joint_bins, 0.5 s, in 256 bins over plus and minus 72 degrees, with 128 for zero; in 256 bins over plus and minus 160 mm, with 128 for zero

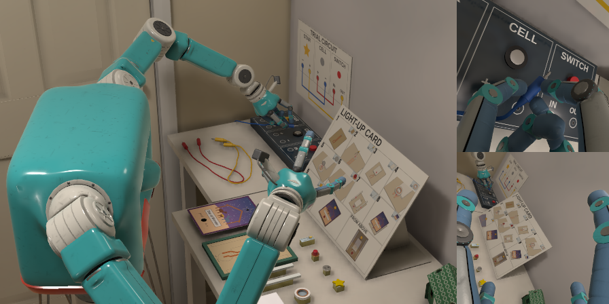R joints 37 47 8 118 106 -66 78, 438 -194 432, 32 94 -11, 94 -33 -12, 126, tips 0 -73 123, 72 0 123, 0 72 123, -72 0 123. L joints 42 93 -75 76 130 -20 151, 486 660 83, 64 -1 -77, 77 2 64, 0, tips 0 20 123, 17 0 125, 0 17 79, -4 0 122. Torso joints 454. Base. Camera 290 -1390 1159, 1 87 -50, 100 -2 -2

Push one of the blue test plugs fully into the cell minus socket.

128 128 128 128 128 128 128 255 128 128 128 128 128 128 128 128 128 128 128 128 126 127 129 127 129 129 126 0 128 128 128 128 128 128 128 128 128 128 128 128 128 128 128 128
